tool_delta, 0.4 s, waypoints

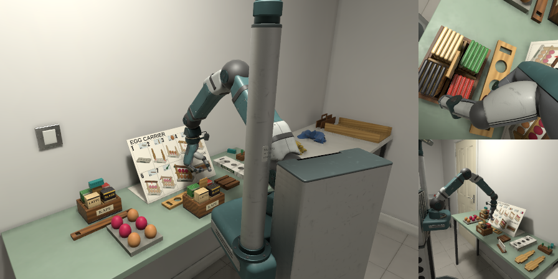R -32 553 1132, 56 80 22, -73 60 -32, 7, tips 67 22 114, 20 43 118, 5 45 116. Base. Camera 692, 0 34 94, 100 0 0

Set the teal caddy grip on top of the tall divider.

R492518480500538552501t500500500i500499499 B500500500
